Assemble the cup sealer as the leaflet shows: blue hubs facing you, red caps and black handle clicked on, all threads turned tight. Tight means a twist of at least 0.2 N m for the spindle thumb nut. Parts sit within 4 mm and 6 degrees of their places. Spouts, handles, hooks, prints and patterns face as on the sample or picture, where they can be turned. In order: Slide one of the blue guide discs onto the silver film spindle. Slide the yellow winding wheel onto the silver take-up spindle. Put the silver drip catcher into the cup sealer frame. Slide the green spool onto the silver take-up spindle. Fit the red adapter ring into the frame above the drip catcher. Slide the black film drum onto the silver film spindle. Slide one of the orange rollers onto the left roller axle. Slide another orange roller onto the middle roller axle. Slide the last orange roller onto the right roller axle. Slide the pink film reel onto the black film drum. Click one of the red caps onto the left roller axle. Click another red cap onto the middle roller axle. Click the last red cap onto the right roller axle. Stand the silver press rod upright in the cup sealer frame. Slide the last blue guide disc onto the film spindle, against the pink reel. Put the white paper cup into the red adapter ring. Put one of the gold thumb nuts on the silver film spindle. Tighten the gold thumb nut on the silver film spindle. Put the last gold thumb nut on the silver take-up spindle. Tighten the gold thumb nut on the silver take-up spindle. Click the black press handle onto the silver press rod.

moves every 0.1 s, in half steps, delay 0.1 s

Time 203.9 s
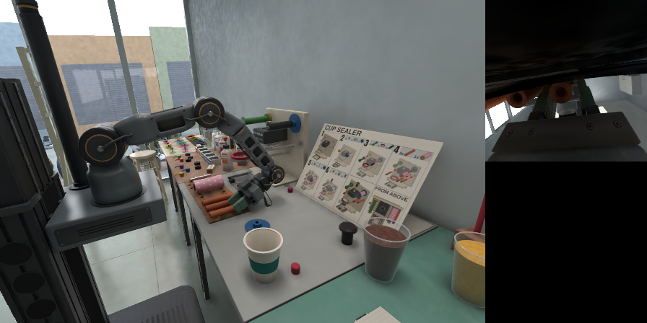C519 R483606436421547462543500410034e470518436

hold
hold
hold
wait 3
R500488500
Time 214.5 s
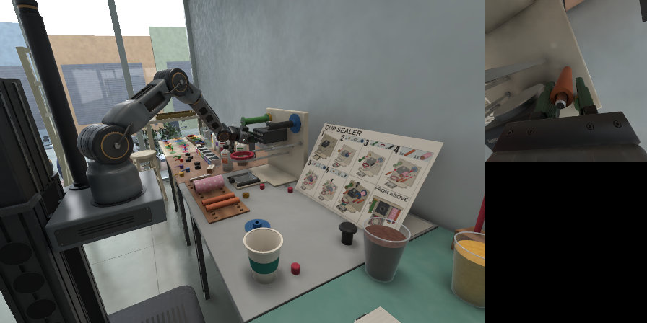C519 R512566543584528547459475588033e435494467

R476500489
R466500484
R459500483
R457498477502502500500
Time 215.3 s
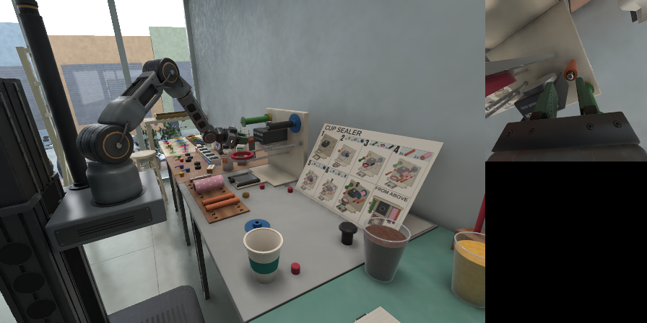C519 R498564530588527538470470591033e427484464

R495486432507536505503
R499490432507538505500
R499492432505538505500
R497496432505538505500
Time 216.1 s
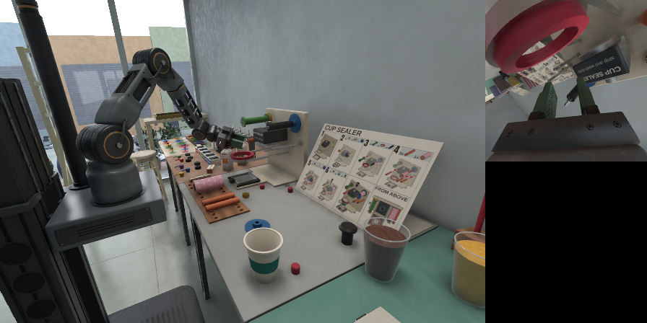C519 R496562501593534489524463590036e424478460

R492514439505538509500
R492516440505538509500
R491516443503536510500
R489520447503536510500
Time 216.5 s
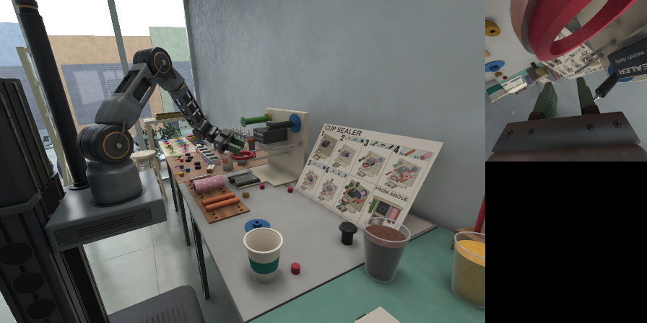C519 R494565487584541465550463578036e425478459

R489520449505536509500
R490522451505536509500
R488522453505538507500
R488522455505538507500
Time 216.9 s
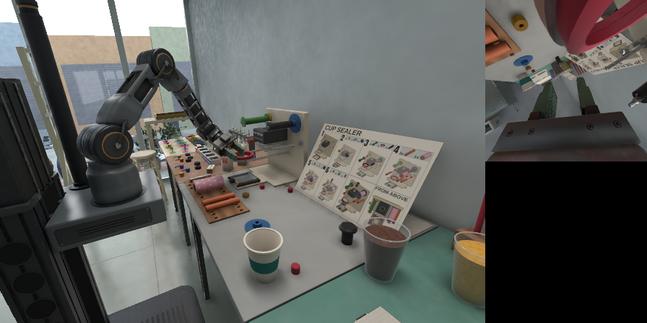C519 R492570476569548446572464559036e428479459

R488522457505536507500
R487522459505536507500
R487522461505536507500
R487520463505536505500
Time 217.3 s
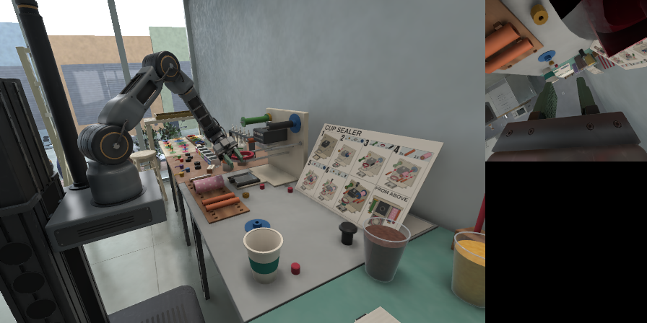C519 R489575467549554431587467536036e432482459

R487520465507536505500
R488520469505536505500
R486520472505536505500
R486520474505536505500
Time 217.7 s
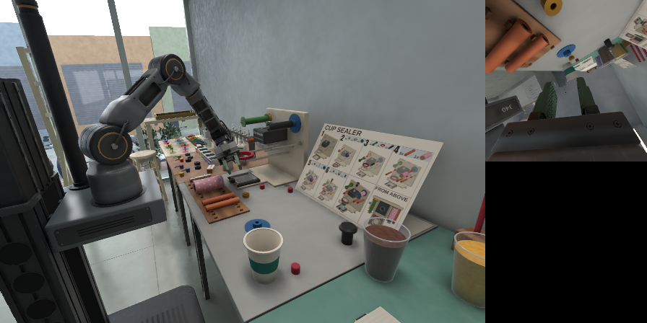C519 R486580460526559423595469509036e437484458

R487518475505538507500
R491518477505536507500
R491518479505536505500
R489516481505536505500
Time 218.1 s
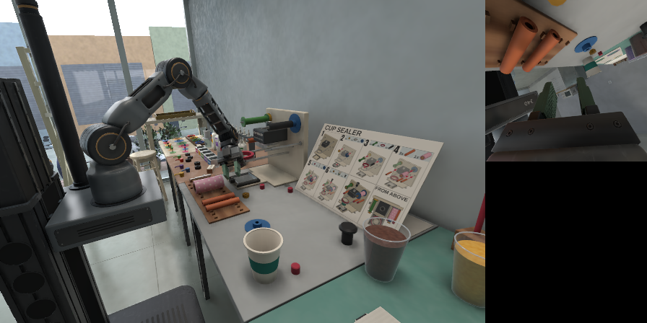C519 R484584455501562422595474481036e443488455

R490514483505536505500
R492514487505536507500
R494514489505536507500
R496514488505536507500
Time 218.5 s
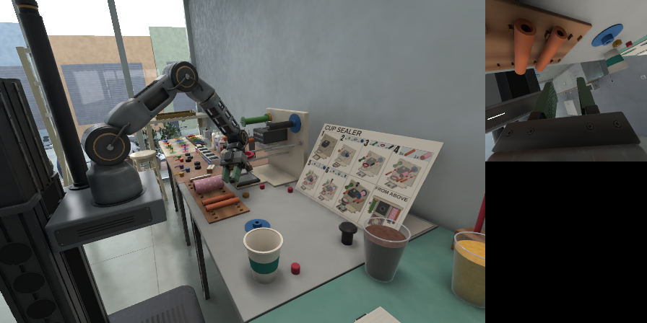C519 R482587451477565427587480455036e449491452

R497512490507536507500
R497512492507536507500
R499512494507536507500
R501514496507536509500
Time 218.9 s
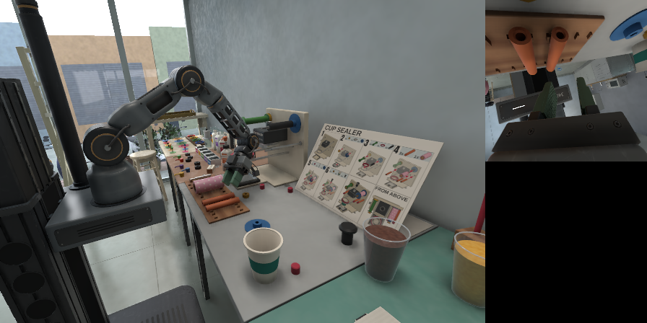C519 R481590449454566440572487431036e455495448

R501514496507536509500
R501514496507534507500
R504514498507530507500
R504516498507524505500
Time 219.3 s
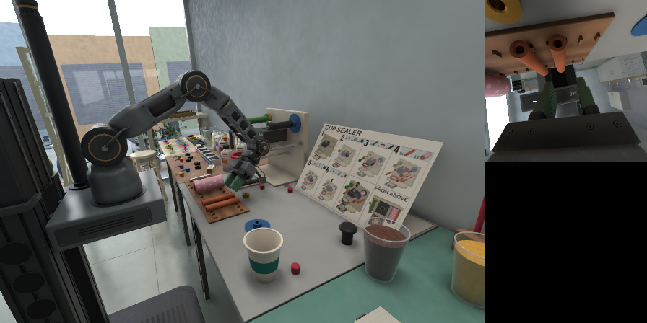C519 R482593449437565458552496415036e460500443

R501518496507518505500
R498516496504510503500
R496516499500506502500
hold
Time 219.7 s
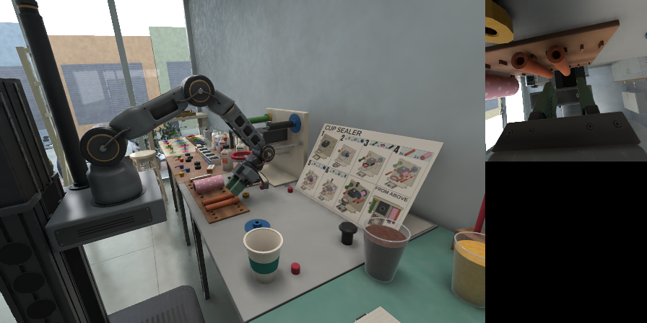C519 R482597448432565466544499410036e463502441

R500504498
hold
R500500500
hold
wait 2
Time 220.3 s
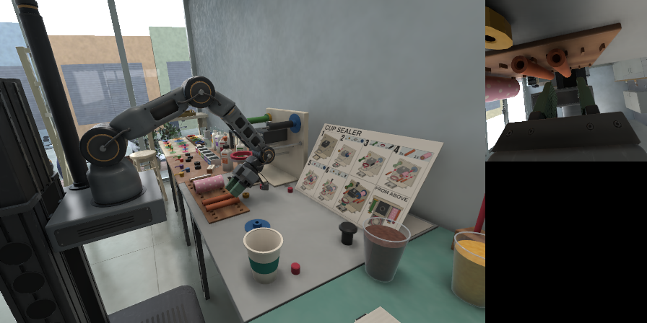C519 R482597448432565466544499410036e463503441

R496510502
R492522503
R488532500
R487536496
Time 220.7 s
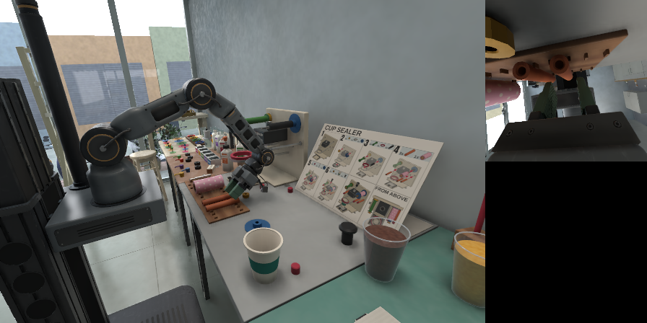C519 R480602448432564466544499410036e463505442

R489530495
R494518497
R498508498
hold
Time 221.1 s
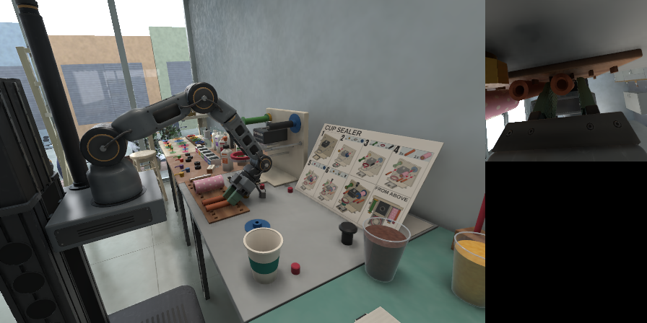C519 R478606447431564466544499410036e464508442

hold
R500500500502500500477
hold
hold
hold
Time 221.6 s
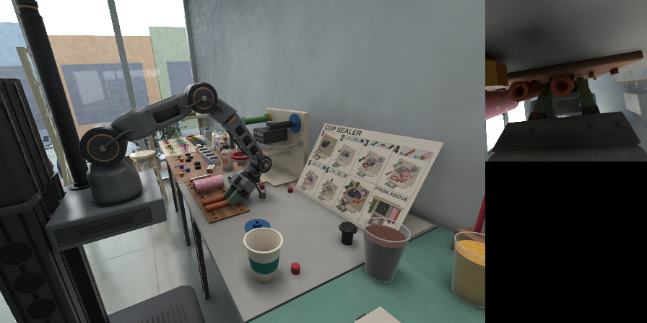C519 R478606447432565467544500410036e464507442

hold
hold
hold
hold
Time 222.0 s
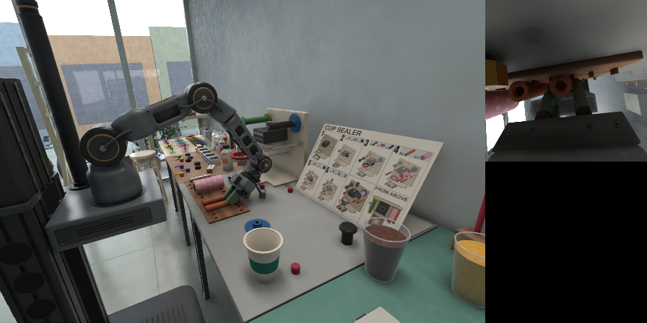C519 R478606447432565467544500410023e464507442

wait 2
R500488500
R500476500
R500464498500494498500
R498460496498486498500
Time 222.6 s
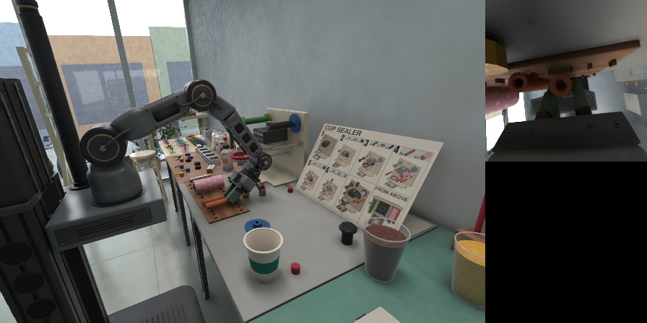C519 R478602447433565465545500411023e463503442

R498468496498476498500
R499480494500468498500
R501486494500464498500
R501490494499462496500
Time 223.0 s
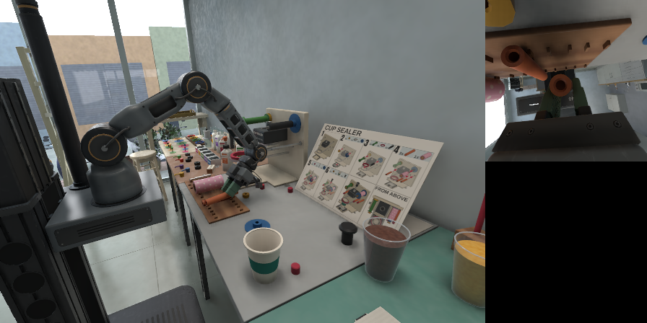C519 R478596446443566451564498423023e458498445

R503492496499462496500
R506492497498462498500
R506494497498462500500
R506494499498464500500
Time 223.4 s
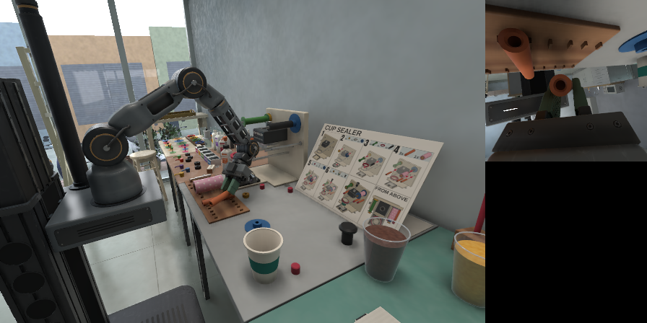C519 R479595445461566436583496445023e454495448

R508494501498464500500
R508494501498462500500
R508494501498462500500
R510492503498464500500
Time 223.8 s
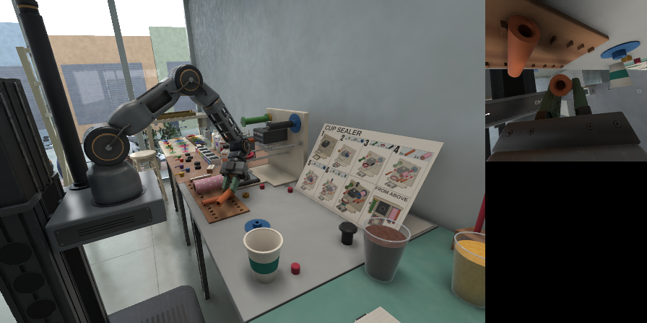C519 R481594446478566428594496467023e451493451

R511492505496464501500
R511492505496464502500
R511490505496462502500
R511490505496462502500
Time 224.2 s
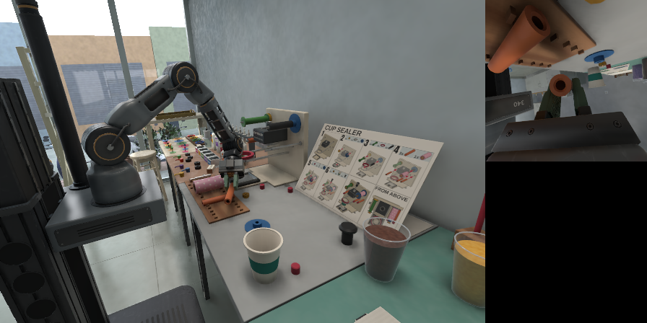C519 R484592447501563423600497499023e446490454

R511490507496464502500
R511490509494464503500
R511490509494464503500
R511490509494464503500
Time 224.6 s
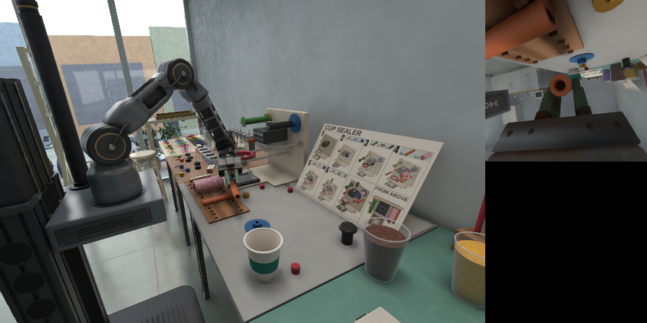C519 R486590449522561423596500527023e443487455

R511490511496464502500
R512488513496462502500
R512488515494462503500
R514488516494464503500
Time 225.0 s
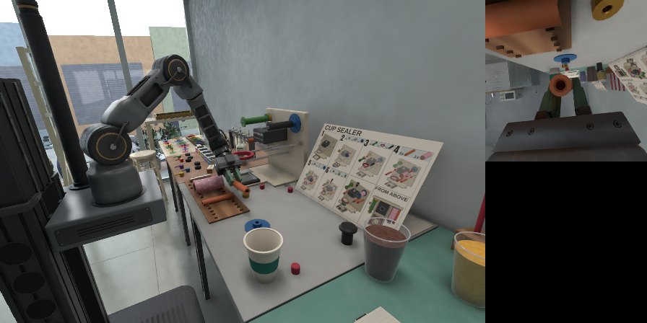C519 R489587452541559430585503553023e439484456

R514488516495464505500
R512486519495464505500
R511486521496464502500
R511488523496464502500
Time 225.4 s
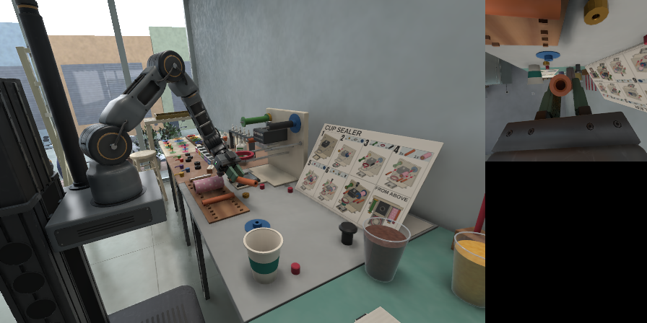C519 R492584456558557442567508574023e436481455

R511486523496464502500
R509484525496462502500
R508484527496462502500
R508484527495464505500
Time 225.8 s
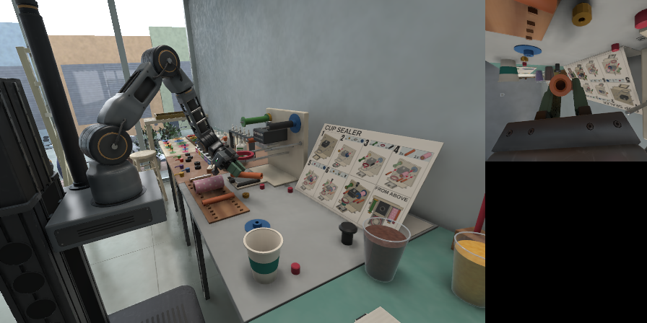C519 R494581462571557459543512590023e433477453

R508484529495464505500
R506484529496464502500
R502482530496464502500
R500480528496462502500
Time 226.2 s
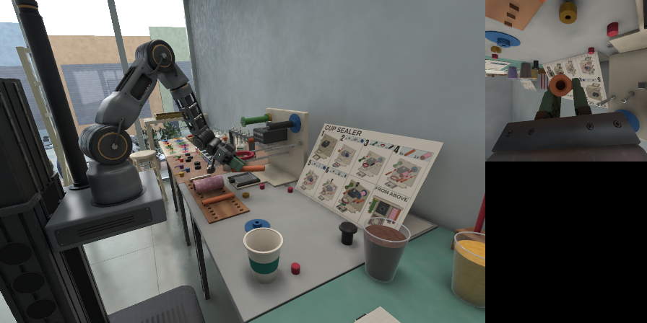C519 R495577468578558477516516597023e430473449

R500480528496462502500
R500480528494464503500
R498480531494464503500
R496482529494464503500
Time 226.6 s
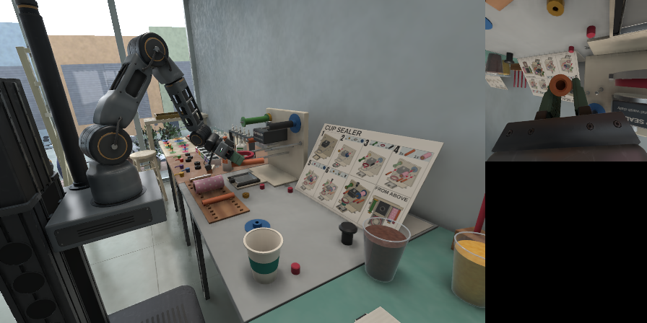C519 R494573475581559498488520597023e426469445

R495482527494466501500
R499484524494470501500
R503486522494474503500
R509488519496480501500
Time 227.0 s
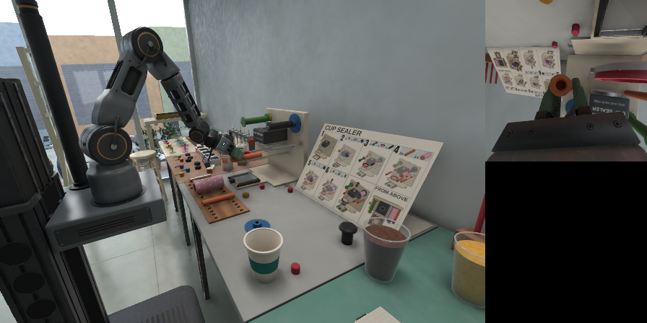C519 R494570480578561513465525590023e425466441

R512492515498488500500
R513496510
R509500505500498500500
R502500502
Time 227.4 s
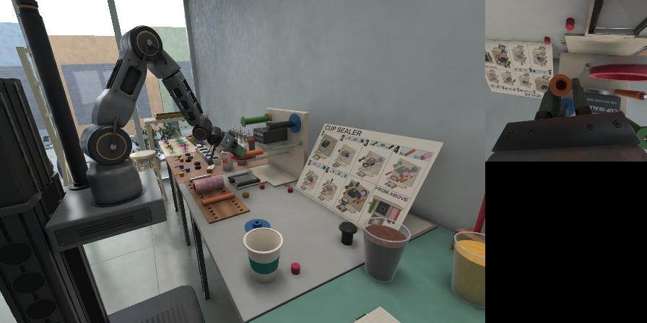C519 R496569483577561517460526588023e425467441

hold
R500498500
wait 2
R506500503
R515500506
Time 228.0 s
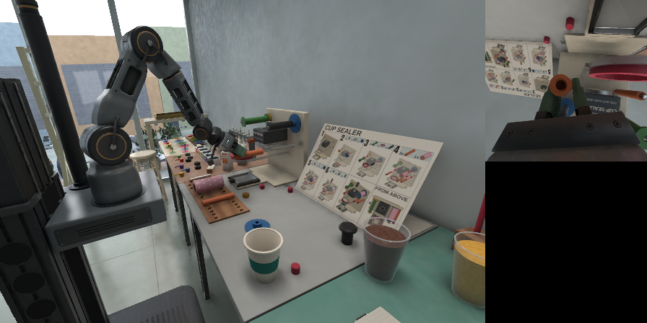C519 R497569483577561517460526588023e426467441

R517500508
R517500508
R524498511500502500500
R532500514
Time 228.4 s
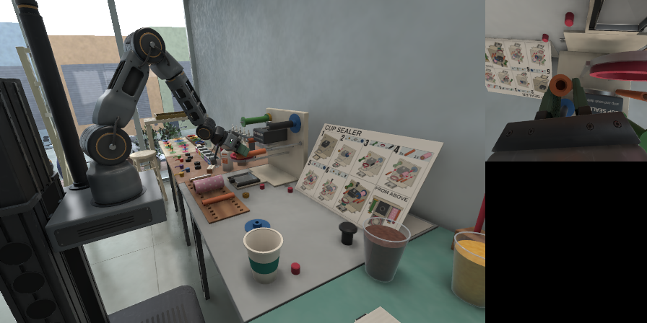C519 R501569485577561517460526588023e428468442

R539500517
R541500517
R532498514
R519498510
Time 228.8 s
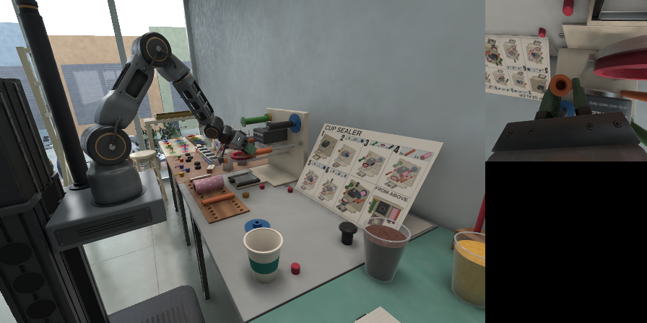C519 R509569488577561517461526588023e432471444

R511498505
hold
hold
hold
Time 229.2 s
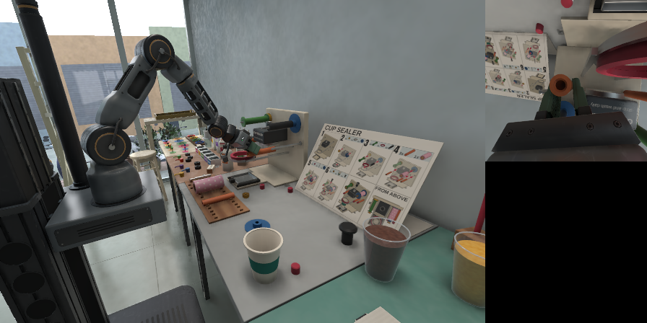C519 R511569489578561517461526588023e433472445

R500500500501498496509
R502498500503498492500
R508496503506496483500
R515494508511494476500
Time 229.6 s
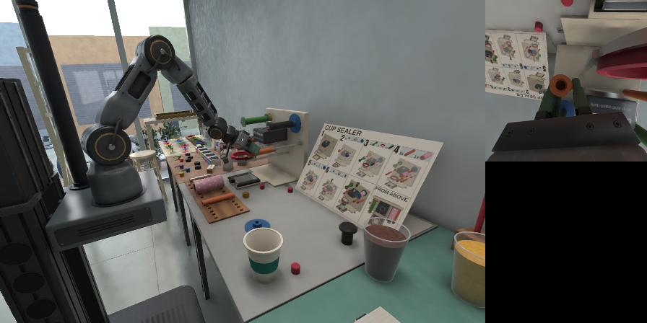C519 R512568490581555520461527588023e433473445

R524496511513492472500
R530496514514492468500
R535496518512492470500
R539498519511492476500
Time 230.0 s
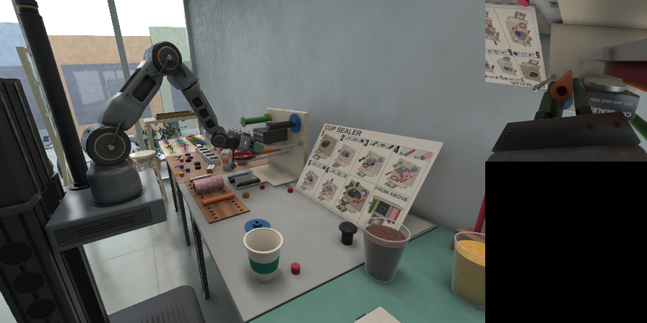C519 R517568493589534530460526588023e439478448

R549498522506496487500
R555500523
R549500522
R534500514
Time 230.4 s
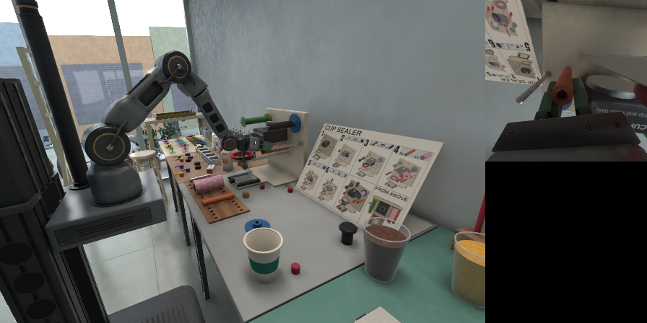C519 R528567498590529532460526588023e444484450

R521500509
R515500506
hold
hold
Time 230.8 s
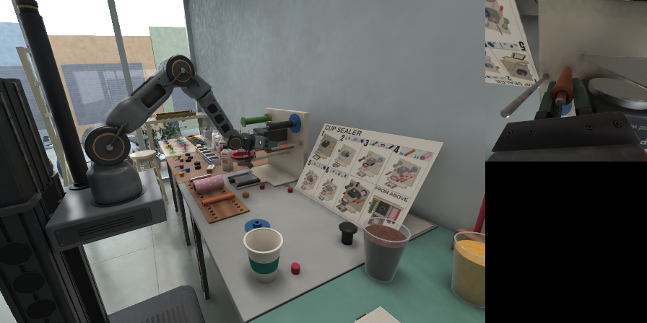C519 R532567499590529532460526588023e446486450

R500500500500500500510
hold
hold
hold
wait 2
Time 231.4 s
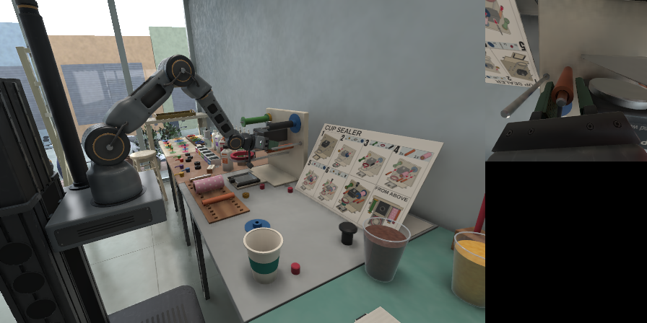C519 R532567499590529532460526588033e446486450

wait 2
R489500495
R477500491
R466498484502502500500
R459496479504506499503
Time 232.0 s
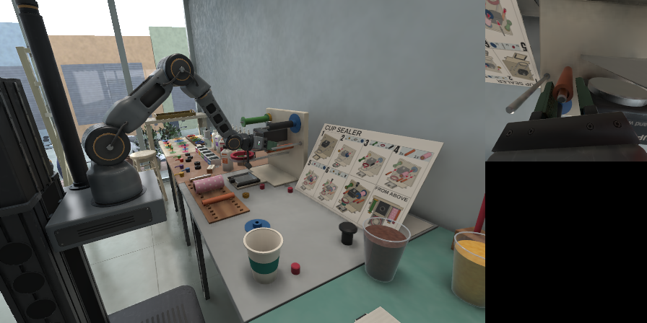C519 R528567498590529532460526588033e444484450

R460492475508516503503
R466488474515524504503
R474490473519530506500
R478492473519532508500
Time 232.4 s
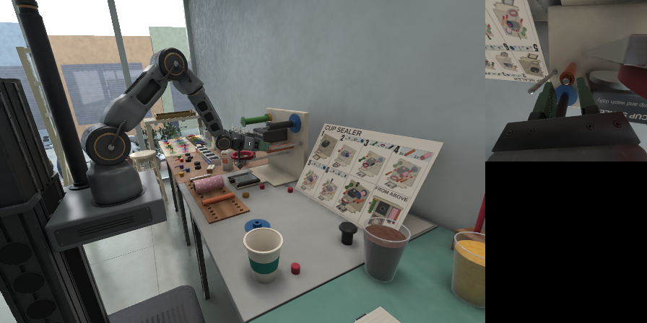C519 R520566492593528523472517594036e439480450

R479494475519532508500
R479496475519532508500
R478500473519532508500
R478502473519532508500
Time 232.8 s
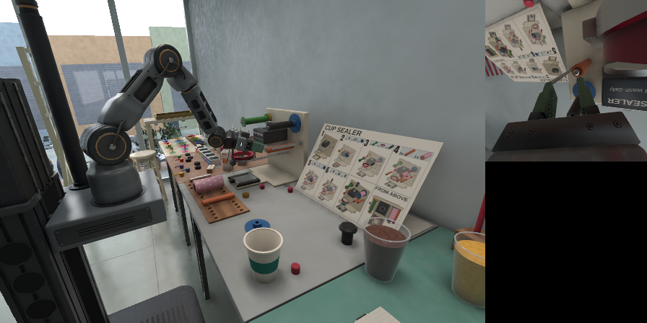C519 R516564487595532504495501600036e435477451

R476504473517532508500
R476508471517532508500
R476510471517532508500
R476512471517532508500
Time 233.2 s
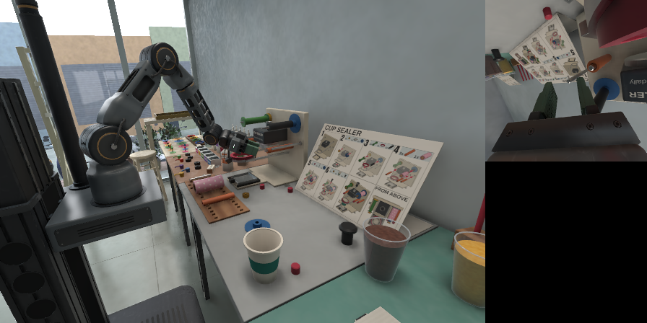C519 R510566480591539486520488597036e432476451

R474514471517532508500
R474516471515534508500
R474518471515534508500
R474520473515532508500
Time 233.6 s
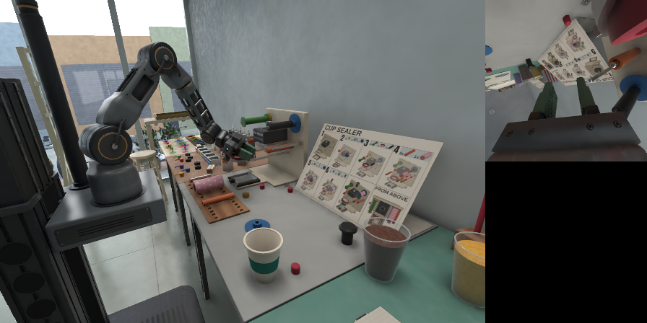C519 R505569474583547470544478587036e431476452

R472520473515532508500
R472520473517534508500
R475522475515534508500
R475522477515534508500
